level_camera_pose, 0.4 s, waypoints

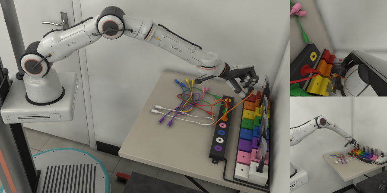R 495 815 1086, 64 67 -38, 56 -7 82, 0, tips 25 53 154, 27 78 157, 9 64 89, -15 61 79, -31 60 72. Base. Camera 919, 1 61 79, 100 -2 0
R624704521564567462556493582000t500500500i500500500m500500500r500500500l500500500 B500500500

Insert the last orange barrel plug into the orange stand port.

R630704528576562481529494595001t502514493i502486492m500499500l501500500
